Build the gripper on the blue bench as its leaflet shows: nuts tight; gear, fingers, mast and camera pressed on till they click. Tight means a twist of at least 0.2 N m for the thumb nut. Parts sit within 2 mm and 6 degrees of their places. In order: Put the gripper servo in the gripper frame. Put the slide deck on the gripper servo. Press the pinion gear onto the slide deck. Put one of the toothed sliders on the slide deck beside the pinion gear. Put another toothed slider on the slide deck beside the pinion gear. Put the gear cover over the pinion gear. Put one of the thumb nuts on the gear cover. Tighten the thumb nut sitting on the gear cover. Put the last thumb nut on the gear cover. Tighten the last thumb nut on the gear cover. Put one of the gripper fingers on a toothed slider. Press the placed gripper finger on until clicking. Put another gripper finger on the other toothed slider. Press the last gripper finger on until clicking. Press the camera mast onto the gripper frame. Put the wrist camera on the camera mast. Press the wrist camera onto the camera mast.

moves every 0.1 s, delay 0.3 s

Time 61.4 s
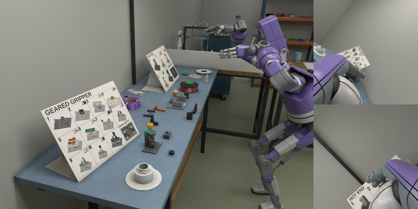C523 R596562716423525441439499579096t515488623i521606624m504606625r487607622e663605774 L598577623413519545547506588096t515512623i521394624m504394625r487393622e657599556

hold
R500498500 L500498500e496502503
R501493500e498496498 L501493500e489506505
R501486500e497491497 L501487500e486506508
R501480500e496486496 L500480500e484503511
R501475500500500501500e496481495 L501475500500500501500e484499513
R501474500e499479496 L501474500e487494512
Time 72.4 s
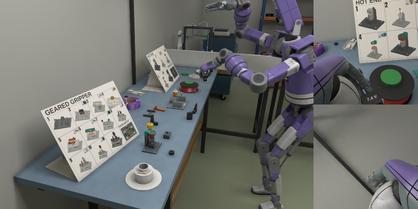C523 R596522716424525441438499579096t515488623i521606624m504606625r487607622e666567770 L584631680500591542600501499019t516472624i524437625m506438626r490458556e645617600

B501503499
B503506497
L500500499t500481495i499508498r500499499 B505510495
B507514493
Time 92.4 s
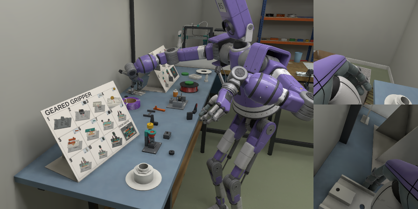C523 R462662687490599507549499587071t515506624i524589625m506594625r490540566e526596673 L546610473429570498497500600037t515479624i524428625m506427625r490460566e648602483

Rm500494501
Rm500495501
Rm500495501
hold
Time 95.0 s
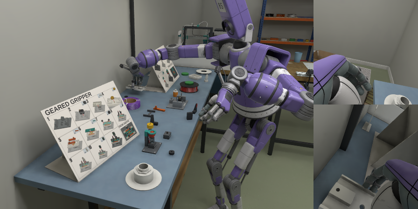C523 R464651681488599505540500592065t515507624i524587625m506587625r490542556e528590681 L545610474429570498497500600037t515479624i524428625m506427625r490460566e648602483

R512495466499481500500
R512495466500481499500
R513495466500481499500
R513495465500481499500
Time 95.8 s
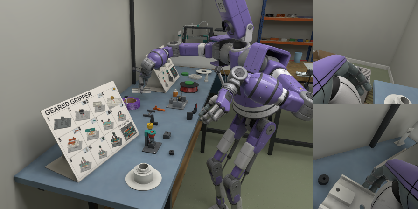C523 R475646652488599499484499599065t515507624i524587625m506587625r490543555e530586685 L545610474429571498497500600037t515479624i524428625m506427625r490460566e648602483

R513495465500481499500
R513495465500481499500
R513495465499480500500
R512495466499481500500
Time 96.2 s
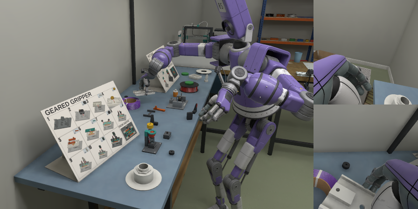C523 R480644637488599495457499590065t515507624i524587625m506587625r490543555e529586683 L545610474429570498497500600037t515479624i524428625m506427625r490460566e648602483

R512495467500481500500
R512495465500480500500e494494487
R513495465500480500500
R512495465500481500500
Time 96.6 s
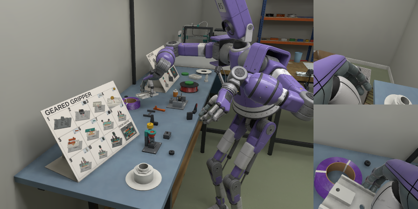C523 R486642622491599492433500574065t515507624i524587625m506587625r490543555e527585679 L545610473429571498497500600037t515479624i524428625m506427625r490460566e648602483

R512495465500481500500
R512494466499481499500
R513494466499481499500
R513495466500481500500
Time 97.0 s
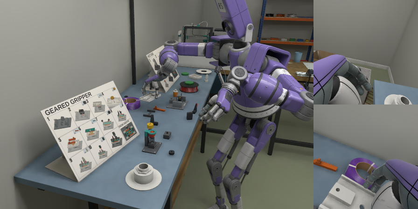C523 R491640607493599490415499552065t515507624i524587625m506587625r490543555e524583673 L545610473429571498497500600037t515479624i524428625m506427625r490460566e648602483

R512495466500481500500
R512495466499481500500
R511495469499483500500
R508496476500487500500
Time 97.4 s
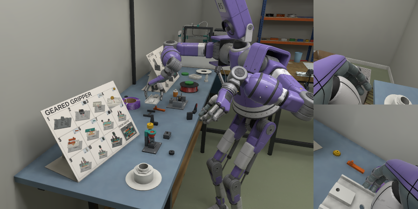C523 R497638592497599489403500526065t515507624i524587625m506587625r490543555e522582666 L545610474429571498497500600037t515479624i524428625m506427625r490460566e648602483

R505498485500491500500
R503499492
hold
hold
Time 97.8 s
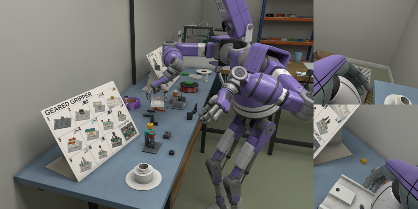C523 R501636580499599488400500503065t515507624i524587625m506587625r490543555e520581660 L545610473429571498497500600037t515479624i524428625m506427625r490460566e648602483

hold
B496500496
B487498483
B473496466
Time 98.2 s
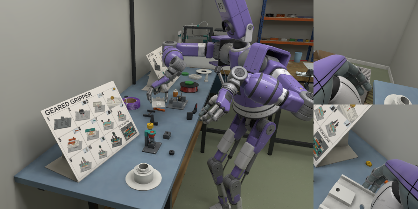C523 R502635577500599488400500497065t515507624i524587625m506587625r490543555e520581659 L545610474429570498497500600037t515479624i524428625m506427625r490460566e648602483

Rt500522498i499489500m500490499 B460495450
B450494440
B446494435
B447495435
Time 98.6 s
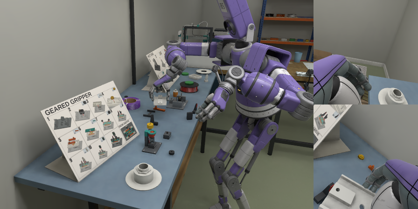C523 R507636589500599488400500504065t515507624i524587625m506587625r490543555e528581667 L542610483429571503504500600037t515479624i524428625m506427625r490460566e646602484

B452495440
B463496453
B474497468
B489499486
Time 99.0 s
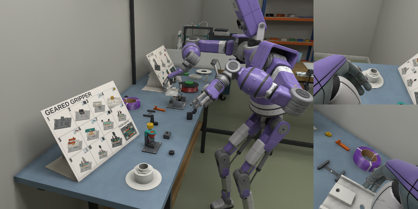C523 R527635623497599488403500523065t514507624i524587625m506587625r490543555e561581694 L542610512431571516523500597037t515479624i524428625m506427625r490460566e643602493

hold
hold
hold
hold
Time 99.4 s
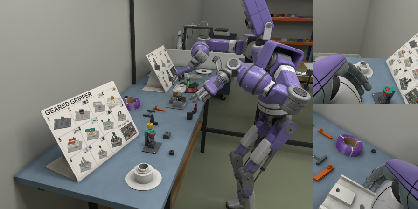C523 R538635635496599488405499531065t514507624i524587625m506587625r490543555e581581706 L544609523432570521531501595037t515479624i524428625m506427625r490460566e642602497

hold
Rt502521498m500489499
hold
R500500500
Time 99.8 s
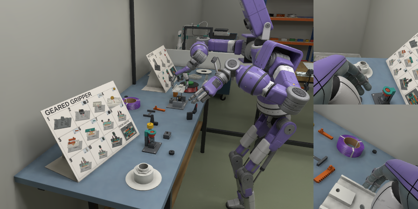C523 R537635635496599489405500531065t514507624i524587625m506587625r490543555e580581706 L543610522432570521530500595037t515479624i524428625m506427625r490460566e642602497

hold
hold
R500503501
R500506501
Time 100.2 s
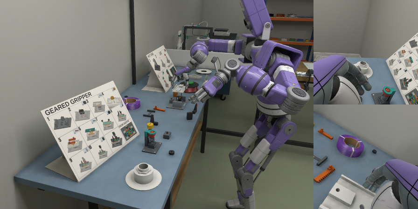C523 R537635635496599489405500531065t514507624i524587625m506587625r490543555e581581706 L543610522432571521531500595037t515479624i524428625m506427625r490460566e642602497

R500512501
R500516501
R500515501
R500510501
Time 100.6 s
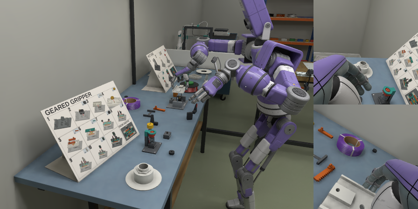C523 R537637635496599489405500531065t514507624i524587625m506587625r490543555e581582706 L543610522432571521531500595037t515479624i524428625m506427625r490460566e642602497

R500505500
hold
Rt503522498
hold
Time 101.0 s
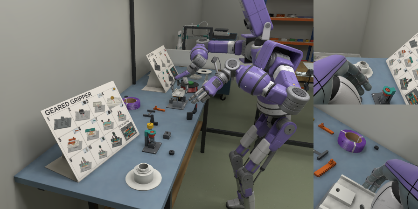C523 R537643635496599489405500531065t514507624i524587625m506587625r490543555e581585706 L543610522432571521531500595037t515479624i524428625m506427625r490460566e642602497

R500500500
R500501500
R500502499502501500500
R500503499
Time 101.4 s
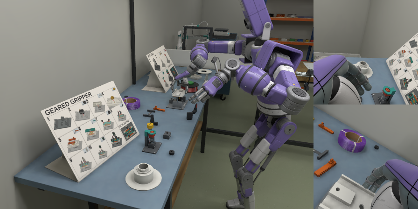C523 R537643635496599489405500531065t516507624i524587625m506587625r490543555e581585706 L543610522432571521531500595037t515479624i524428625m506427625r490460566e642602497

R500503499501501500500
Rt500522498
hold
hold
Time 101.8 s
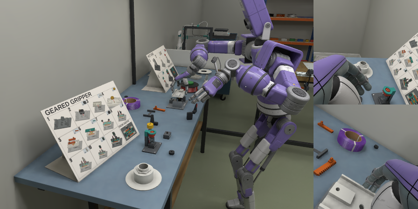C523 R537644635496599490405499532065t516507624i524587625m506587625r490543555e580585705 L543610522432571521530500595037t515479624i524428625m506427625r490460566e642602497

R500499500501499500500
R500499501501498499500
hold
R500500500500499500500
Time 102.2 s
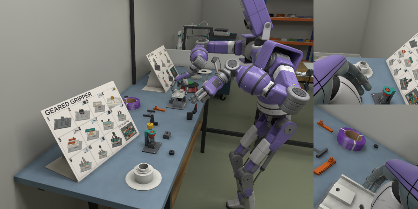C523 R537644635496599491405499532065t515507624i524587625m506587625r490543555e580586704 L543610522432571521531500595037t515479624i524428625m506427625r490460566e642602497

hold
hold
hold
R500501500
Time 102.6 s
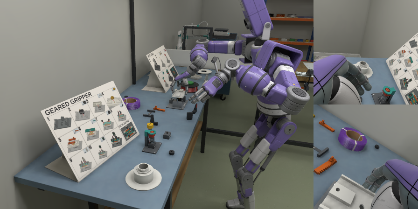C523 R537644635497600491405500530065t515507624i524587625m506587625r490543555e580585705 L543610522432571521531500595037t515479624i524428625m506427625r490460566e642602497

R500502500500501500500
R500504500
R500505500
R500505500
R500506500
R500505500
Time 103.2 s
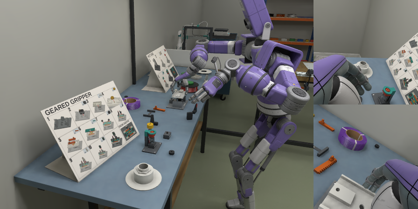C523 R537645635497600491405500531065t515507624i524587625m506587625r490543555e580586704 L543610522432571521531500595037t515479624i524428625m506427625r490460566e642602497

R500503500
hold
R500501500
hold
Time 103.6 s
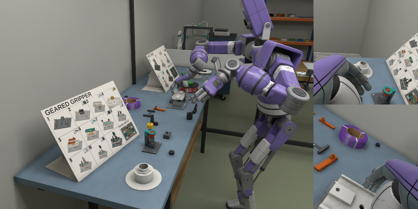C523 R537647635497600491405500531065t515507624i524587625m506587625r490543555e580587704 L543610522432571521531500595037t515479624i524428625m506427625r490460566e642602497

hold
R500501500
R500504500
R500507500
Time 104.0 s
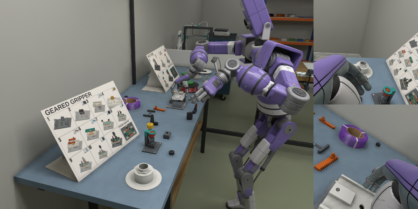C523 R537648635497600491405500531065t515507624i524587625m506587625r490543555e580588704 L543610522432571521531500595037t515479624i524428625m506427625r490460566e642602497

R500508500
R500507500
R500505500
hold
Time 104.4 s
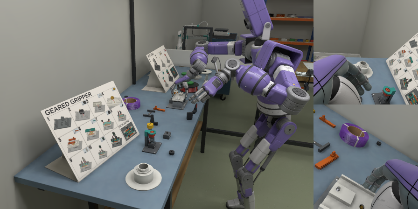C523 R537650635497600491405500531065t515507624i524587625m506587625r490543555e580588704 L543610522432571521531500595037t515479624i524428625m506427625r490460566e642602497

hold
Li500499500
Lt499503501i499495502m500504498
Lt499513501i497484502m499517488
Lt500524500i496475500m499528468
Lt501527498i495475497m500522459
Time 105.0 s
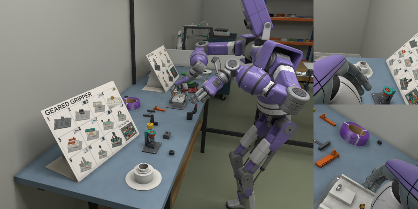C523 R537652635497600491405499531065t515507624i524587625m506587625r490543555e580590704 L543610522432571521531500595037t515479624i524428625m506427625r490460566e642602497

Lt501520497i494484496m501510467
Lm501502486
Lt500503499m500500494
hold
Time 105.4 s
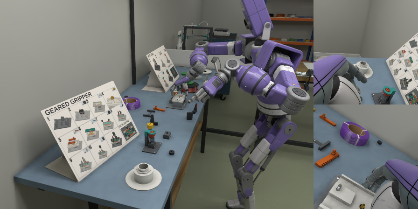C523 R537652635497600491405499531065t515507624i524587625m506587625r490543555e580590704 L543610522432571521531500595054t515498626i520405627m505452600r490460566e642602497

hold
Lm500500499
hold
Rt500521498i500490500 Lt500498501i500502501
Rt500510500i500495500m500495500 L499501501499501499500t500489501i500513502
Rt500499500i499500500m500500501 L499503502499504497500t500484501i500518502
Ri500501500m500501500 L498507504498508495500t500488501
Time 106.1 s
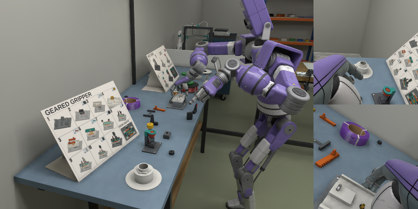C523 R537652635497600492405499531065t515507624i524587625m506587625r490543555e580590704 L543610522432571521531500595072t515512623i515394623m506457575r490460566e642602497

Rt500499500i500502500m500502500 L497511506496511492500t500493501i500511500
R500499500t500499500i500502500m500502499 L495513507494513490500i500511500
R500496501t500497500i500503500m500503500 L494513508494515489500t500498498i500511500
R500489501t500493500i500506500m500506500r500498504 L495513509495515490500t500494499i500512500
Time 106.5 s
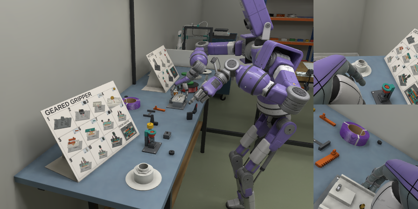C523 R537652635497600491405499531067t515505624i524588625m507588626r490543555e580590704 L542611523435573523534500594052t515501624i515410626m506457575r490460566e642601497

R500481501r500497506 L495514509494515490500t500491500i500506500
R500475505499502501500r500498506 L495514509493515490500t500490500i500506500
R500472512497504501500t500499500r500499506 L495514509492515490500t500490500
R501472524494507502500r500500504 L495515510491515491500t500490500
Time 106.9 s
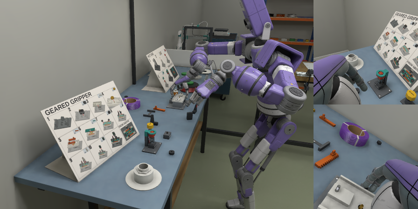C523 R537650635497600491405500531076t515502624i524592625m507593625r490542556e580589704 L541618527454584529555501584037t515493625i515425626m506457574r490460566e639602498

R501476535492511504500r500500503 L495515510491515492500t500499499i500503499
R501479542490514505500 L496514510491515492500t500494499i500509498m500500498r500500499
R500481544489515505500 L496514510490515493500i499500500m500499500r500500501
R500482546490515506500 L495515511489515494500t500494499i500503499m500499500r499500500
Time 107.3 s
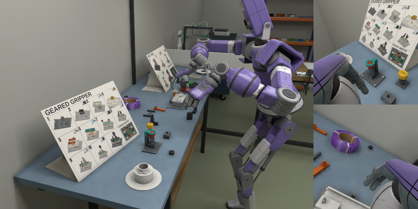C523 R537638640494599487407499536083t515498624i524595625m507595625r490540564e583584710 L539624531474593527572501569022t515481625i516431626m506457574r490460566e633605500

R501483545490515506500 L495515510489515495500t500489498i501508498m500500498r500500497
R501483545490515507500e537495528 L496515510489515495500t500500501i500497501m500500501r500499500
R501483544491515508500 L497514510490514495500r500500501
R501482545492516509500 L497512509491512496500i499493501
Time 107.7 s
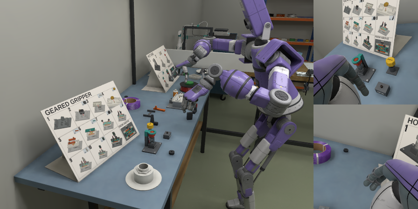C523 R536630658482595475417499555082t515498624i524595625m507595625r490540566e597583726 L538631535489598516586501551015t516475624i515434625m506456574r490460566e627607503

R501483545492515509500 L498508506494508497500
R501483543493515509500 L499504503497504498500
R501483544493516510500 L499502501
R501483543494515510500
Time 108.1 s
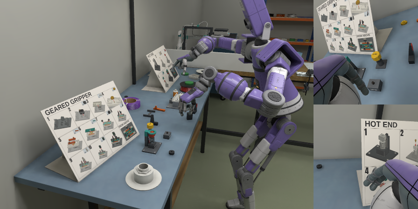C523 R536622678465588468432499573082t515498624i524595625m507595625r490540566e613581737 L537637538498600503595501532016t515475625i515432626m506456575r490460566e622609505

R501484542494514510500
R501487534495512508500
R501491524497509506500
R500495513499505503500
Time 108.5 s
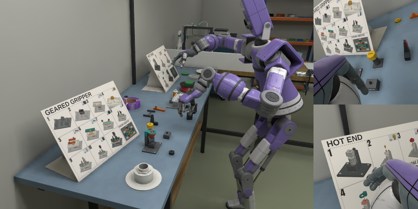C523 R536614696446578469450499586082t515498624i524595625m507596625r490540566e627581743 L536638539500600500596500529016t515475625i515431625m506456575r490460566e621610506

hold
R500499501
hold
R500500500
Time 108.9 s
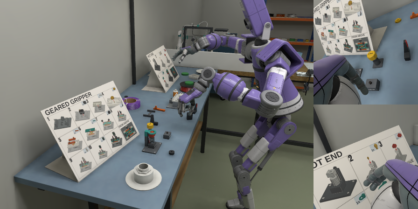C523 R536610708435571473462500592082t515498624i524595625m507596625r490540566e635581745 L536638539500600500596500529016t515475625i515431625m506456575r490460566e621610506

B503502497
B509507488
B517514477
R498501498500500500500 B525521465
B532526457
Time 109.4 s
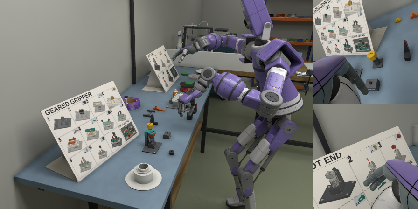C523 R536609708435571473462500593082t515498624i524595625m507596625r490540566e634581745 L536638539500600500596500528016t515475625i515431625m506456575r490460566e621610506

L499501499500501500500 B537529451
B540532446
B540532446
R499500500 B538530448
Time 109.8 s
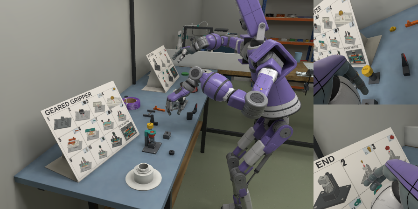C523 R535609711432571480471500596082t515498624i524595625m507596625r490540566e637581739 L519638543500600500598500519016t515475625i515431625m506456575r490460566e600610502

B535527452
B529523459
L501499501 B523519468
B515513479
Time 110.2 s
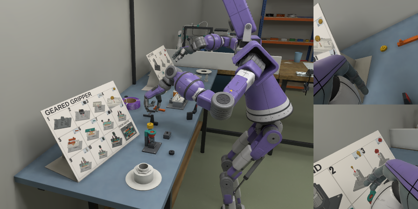C523 R534609717430571491487500599082t515498624i524595625m507596625r490540566e639581727 L492638553500600500600500502016t515475625i515431625m506456575r490460566e565610500

hold
hold
hold
hold
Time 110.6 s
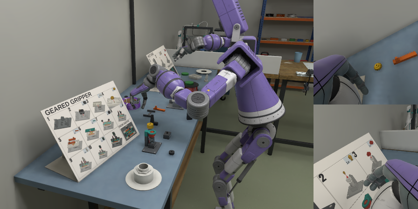C523 R534609721430571498497500600082t515498624i524595625m507596625r490540566e640581721 L475638562500600500600500492016t515475625i515431625m506456575r490460566e544610502

hold
hold
hold
hold
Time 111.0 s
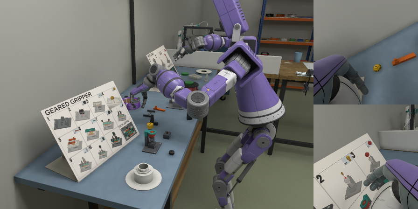C523 R535609721429571498497500600082t515498624i524595625m507596625r490540566e640581721 L476637563500600500600500492016t515475625i515431625m506456575r490460566e544610502

L493502502
L483506505
L470510510
L460513513
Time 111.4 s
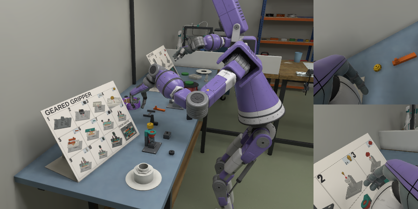C523 R534609721429571498497500600082t515498624i524595625m507596625r490540566e640581721 L476638563500600500600500492016t515475625i515431625m506456575r490460566e544610502

L454515514
L452516515500499501500
L453516515500499501500
L456515514
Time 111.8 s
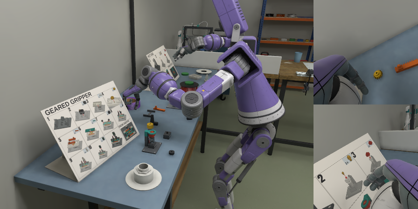C523 R534609721430571498497500600082t515498624i524595625m507596625r490540566e640581721 L464642566500600500600500492016t515475625i515431625m506456575r490460566e538613510

L466511510
L478507507
L489503503
hold
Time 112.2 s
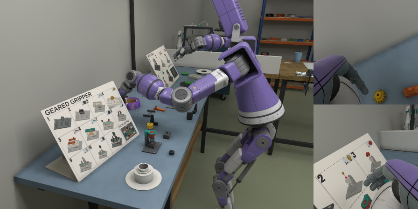C523 R534609721430571498497500600082t515498624i524595625m507596625r490540566e640581721 L446648571501600500600499493016t515475625i515431625m506456575r490460566e529613528

hold
hold
L500507500
L500514500
